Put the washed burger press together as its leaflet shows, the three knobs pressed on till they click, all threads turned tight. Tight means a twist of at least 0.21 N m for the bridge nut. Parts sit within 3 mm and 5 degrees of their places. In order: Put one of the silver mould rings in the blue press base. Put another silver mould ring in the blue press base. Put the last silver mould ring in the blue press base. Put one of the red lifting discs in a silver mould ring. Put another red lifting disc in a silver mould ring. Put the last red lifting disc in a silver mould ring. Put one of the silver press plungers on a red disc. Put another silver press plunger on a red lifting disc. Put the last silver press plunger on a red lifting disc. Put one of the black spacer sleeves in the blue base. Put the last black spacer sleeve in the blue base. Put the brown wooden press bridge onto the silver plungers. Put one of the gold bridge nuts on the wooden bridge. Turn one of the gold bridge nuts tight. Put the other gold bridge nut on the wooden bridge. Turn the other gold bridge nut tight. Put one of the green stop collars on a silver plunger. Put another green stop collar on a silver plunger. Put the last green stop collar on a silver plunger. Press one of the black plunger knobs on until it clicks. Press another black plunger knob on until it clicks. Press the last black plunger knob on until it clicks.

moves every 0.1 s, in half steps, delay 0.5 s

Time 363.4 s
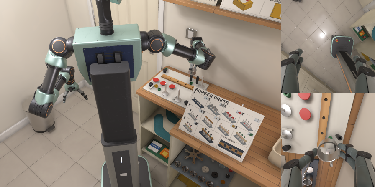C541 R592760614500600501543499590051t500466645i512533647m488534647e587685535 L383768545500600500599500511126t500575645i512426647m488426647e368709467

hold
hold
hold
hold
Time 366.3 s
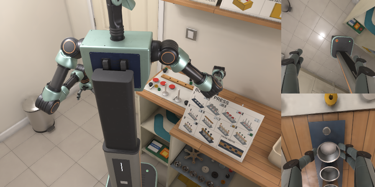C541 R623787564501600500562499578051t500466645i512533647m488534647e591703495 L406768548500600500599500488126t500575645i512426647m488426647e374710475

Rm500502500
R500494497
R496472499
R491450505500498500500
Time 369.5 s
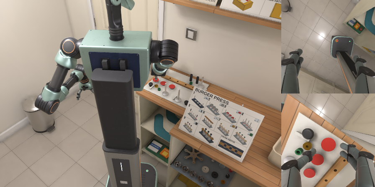C541 R524782627501600499502501600062t500460646i512539647m488539647e524710549 L406768548500600500599500488126t500575645i512426647m488426647e374710475

R504500498
hold
R504498498
hold
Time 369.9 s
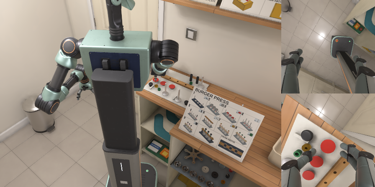C541 R523784628500600500502500600062t500460646i512539647m488539647e524710550 L406768548500600500599500488126t500575645i512426647m488426647e374710475

R501498498
hold
R500504497
R501520496
R502532494t500505500i500495500m500495500
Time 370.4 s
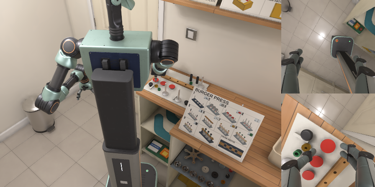C541 R524784628500600500502500600062t500460646i512539647m488539647e524710550 L406768548500600500599500488126t500575645i512426647m488426647e374710475

R502534497
R501526498t500505500m500495500
R500512497t500505500i500494500m500495500
Rt500505500i500494500m500495500
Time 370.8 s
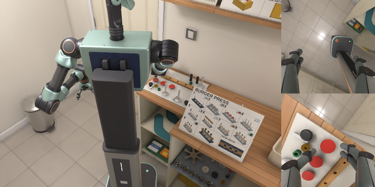C541 R523785628500600500502500600062t500460646i512539647m488539647e524709550 L406768548500600500599500488126t500575645i512426647m488426647e374710475

R501498496t500505500i500494500m500495500
Rt500506500i500494500m500494500
Rt500501499i500498499m500499499
Rt500504499i500496499m500497499
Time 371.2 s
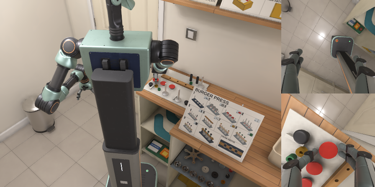C541 R524792628500600500502500600053t500465646i512535647m488534647e525707552 L406768548500600500599500488126t500575645i512426647m488426647e374710475

Rt500508498i500494498m500495499
Rt500511497i500493498m500493498
Rt500510498m500493499
Ri500493499
R504488495m500493499
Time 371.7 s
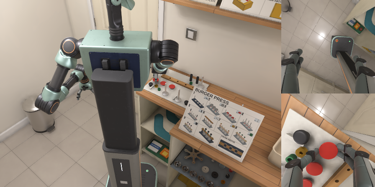C541 R524792627500600500502500600045t500468646i512530647m488531647e525708552 L406768548500600500599500488126t500575645i512426647m488426647e374710475

R512466491500502500500
R529448479500504500500
R554448461500506500500
R574456449500508500500
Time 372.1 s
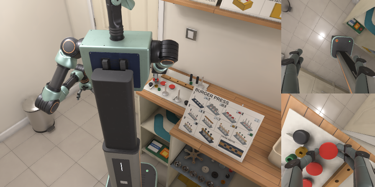C541 R524792627500600500502500600043t500469645i512529647m488530646e525708552 L406768548500600500599500488126t500575645i512426647m488426647e374710475

R583462443500510500500
R586464443500510500500
R586466443500510500500
R586466443497512500500
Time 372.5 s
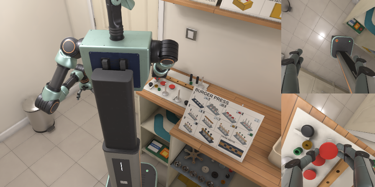C541 R528784625500600500504500600043t500470645i512529647m488530647e526712547 L406768548500600500599500488126t500575645i512426647m488426647e374710475

R586464443497514500500
R583466443500514500500
R585466440500514500500
R585464440500514500500
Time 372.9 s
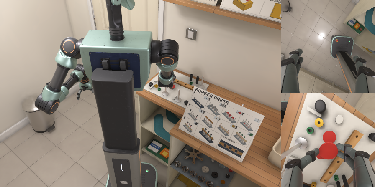C541 R546776612500600501511499599043t500470645i512529647m488530647e535720534 L406768548500600500599500488126t500575645i512426647m488426647e374710475

R584464442500514500500
R582466445500514500500
R582468445500514500500
R583474443499516502500
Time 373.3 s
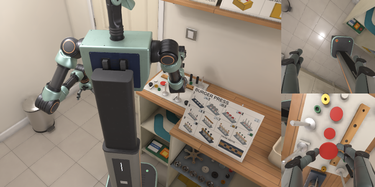C541 R562769602500600501520499598043t500470645i512529647m488530647e551723523 L406768548500600500599500488126t500575645i512426647m488426647e374710475

R587486441499516502500
R584502442500514500500
R584516442500514500500
R581526442500514500500
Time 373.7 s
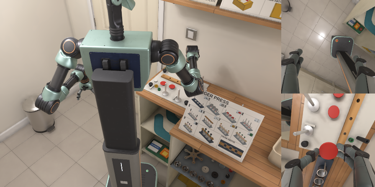C541 R583761588501600501531499595043t500470645i512529647m488530647e572717511 L406768548500600500599500488126t500575645i512426647m488426647e374710475

R583530443501514498500
R582530445501514498500
R579530445500512500500
R580532444500512500500
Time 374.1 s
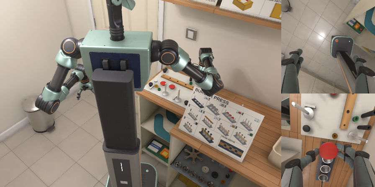C541 R602760575500600500542500591043t500470645i512529647m488530647e592702497 L406768548500600500599500488126t500575645i512426647m488426647e374710475

R580532444500510500500
R581532442500510500500
R583532443501510498500
R578530447501508498500
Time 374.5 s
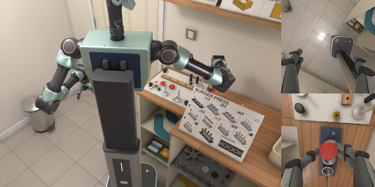C541 R620767562500600500552499586043t500470645i512529647m488530647e602687488 L406768548500600500599500488126t500575645i512426647m488426647e374710475

R568526452501506498500
R550520463498504499500
R522508482498502499500
R504500495
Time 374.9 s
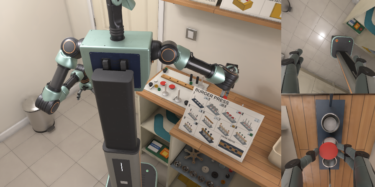C541 R638775550500600500559500581043t500470645i512529647m488530647e604683486 L406768548500600500599500488126t500575645i512426647m488426647e374710475

hold
hold
hold
hold
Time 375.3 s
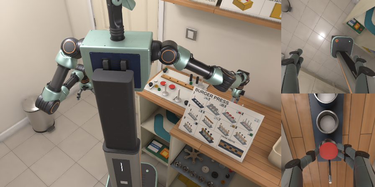C541 R652780541500600501562500578043t500470645i512529647m488530647e602686488 L406768548500600500599500488126t500575645i512426647m488426647e374710475

R494496501
hold
hold
hold
R497504500
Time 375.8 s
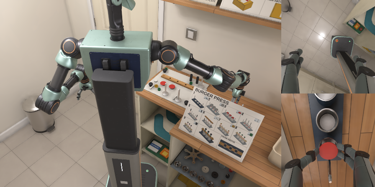C541 R652780541500600501562499578043t500470645i512529647m488530647e602687489 L406768548500600500599500488126t500575645i512426647m488426647e374710475

R497512500
R497512500
R497508500t500507499i500494499m500494499
R497504500t500502500i500498500m500498500
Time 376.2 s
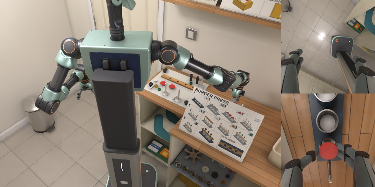C541 R651780541500600501562499578043t500470645i512529647m488530647e602687488 L406768548500600500599500488126t500575645i512426647m488426647e374710475

Rt500499500i500501500m500501500
Rt500498500i500502500m500502500
Rt500497500i500504500m500504500
Rt500496500i500504500m500504500
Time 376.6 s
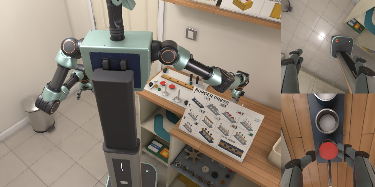C541 R651782541500600501562499578043t500470645i512529647m488530647e601689490 L406768548500600500599500488126t500575645i512426647m488426647e374710475

Ri500505500
Ri500503500
hold
hold
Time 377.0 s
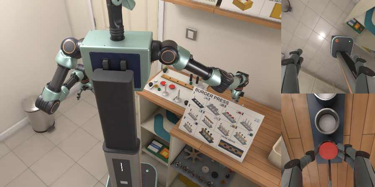C541 R651783541500600501562499578047t500467646i512531647m488532647e600690490 L406768548500600500599500488126t500575645i512426647m488426647e374710475

R492468504t500496500i500504500m500504500
R482442514
R456444534
R428456553
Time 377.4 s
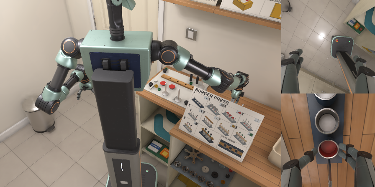C541 R651783541500600501562499578054t500464646i512535647m488535647e600690490 L406768548500600500599500488126t500575645i512426647m488426647e374710475

R415474566
R411490570
R411498570
R416498568
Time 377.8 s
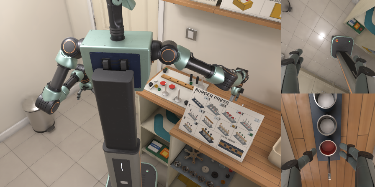C541 R649776544501600500562499578060t500461646i512538647m488538647e603684487 L406768548500600500599500488126t500575645i512426647m488426647e374710475

R414498570
R413498569
R414498567
R413498569
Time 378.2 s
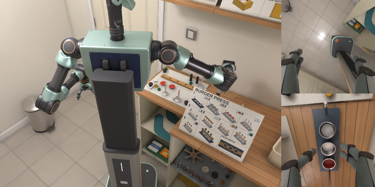C541 R630771558501600500562499578061t500460646i512539647m488539647e603685488 L406768548500600500599500488126t500575645i512426647m488426647e374710475

R410498569
R411498567
R414498567
R414498567
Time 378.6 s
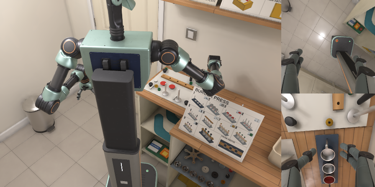C541 R612771574500600501562499578061t500460646i512539647m488539647e593701496 L406768548500600500599500488126t500575645i512426647m488426647e374710475

R412498563
R409498558500500500500
R402498553
R401498544
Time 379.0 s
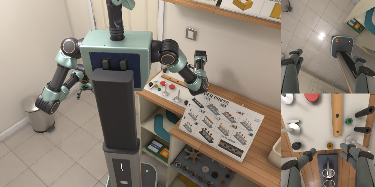C541 R595771588500600501562499578061t500460646i512539647m488539647e578714510 L406768548500600500599500488126t500575645i512426647m488426647e374710475

R397498536
R394502531
R401514526
R406532523
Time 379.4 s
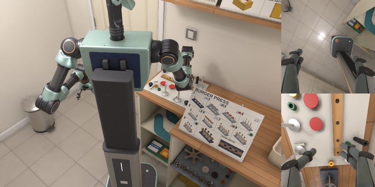C541 R573771604500600500562500578061t500460646i512539647m488539647e560719525 L406768548500600500599500488126t500575645i512426647m488426647e374710475

R435552515
R461562507
R489540501
hold
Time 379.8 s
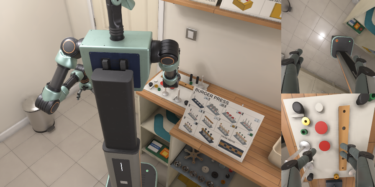C541 R550772613500600500562500578061t500460646i512539647m488539647e542720533 L406768548500600500599500488126t500575645i512426647m488426647e374710475

hold
hold
R500498497
hold
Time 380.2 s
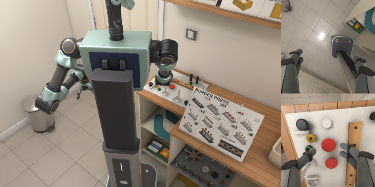C541 R537783616501600500562500578062t500460646i512539647m488539647e531719537 L406768548500600500599500488126t500575645i512426647m488426647e374710475

hold
R502500497
hold
hold
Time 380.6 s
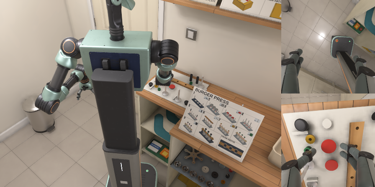C541 R538784616500600500562500578062t500460646i512539647m488539647e531719537 L406768548500600500599500488126t500575645i512426647m488426647e374710475

hold
R501514498
R504530498t500504500i500496500m500496500
R504534498t500505500i500495500m500495500
R501530498t500505500m500495500
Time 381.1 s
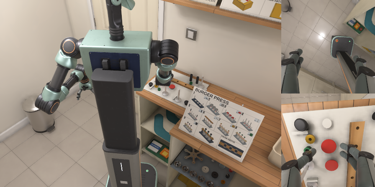C541 R538784616500600500562500578062t500460646i512539647m488539647e531719537 L406768548500600500599500488126t500575645i512426647m488426647e374710475

R501516498t500505500i500494500m500495500
R501502498500500500500t500505500i500494500m500495500
Rt500505500i500494500m500495500
Rt500506500i500494500m500495500
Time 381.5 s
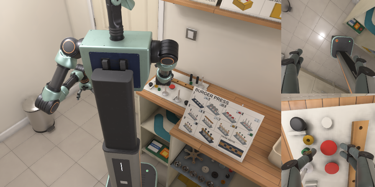C541 R538788616500600500562500578059t500462646i512537647m488537647e531719537 L406768548500600500599500488126t500575645i512426647m488426647e374710475

Rt500501500i500499500m500499500
Rt500504499i500497499m500497499
Rt500508498i500494498m500495499
Rt500510497i500492498m500493498
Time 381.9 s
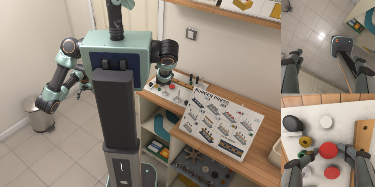C541 R538792616500600500562500578047t500468646i512531647m488532647e532718538 L406768548500600500599500488126t500575645i512426647m488426647e374710475

hold
Rt500510498m500492499
R500494497i500492498
R501470498
R502440497
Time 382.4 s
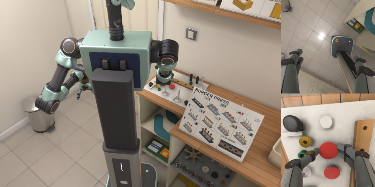C541 R538792616500600500562500578044t500469646i512529647m488530647e532718538 L406768548500600500599500488126t500575645i512426647m488426647e374710475

R508416493
R520406485
R544416471
R566440458
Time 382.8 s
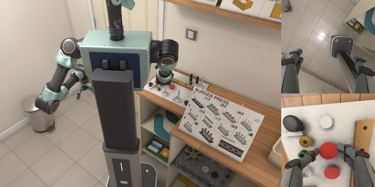C541 R538791616500600500562500578043t500470645i512529647m488530647e531719538 L406768548500600500599500488126t500575645i512426647m488426647e374710475

R581466449
R590486444
R593496441
R589498443
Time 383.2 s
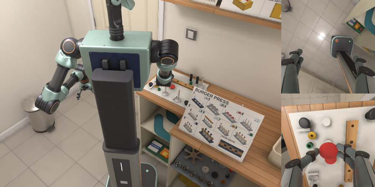C541 R540775615500600501562499578043t500469646i512529647m488530647e532720535 L406768548500600500599500488126t500575645i512426647m488426647e374710475

R589500443
R589500443
R589498443
R587498441
